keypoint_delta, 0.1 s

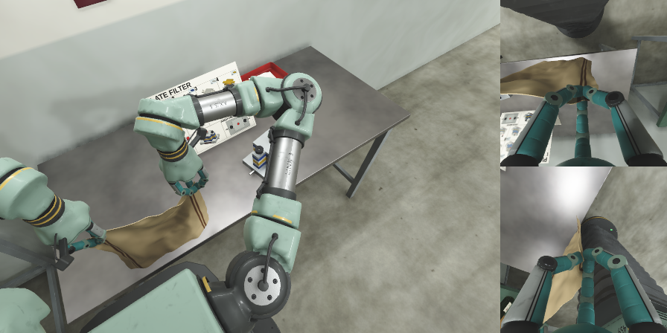R -176 563 331, 0 100 0, 54 0 -84, 2, tips 0 -8 145, 10 1 146, 4 7 142. L -384 563 198, 0 100 0, -55 0 -83, 0, tips 0 5 147, 5 -3 147, -9 -8 146. Base. Camera 913, -4 82 57, 100 5 0

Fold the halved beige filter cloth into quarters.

R502500498479501533522501466t500528479i462483465m525476469 L502501498475501461525500538t500469476i463522461m535523466
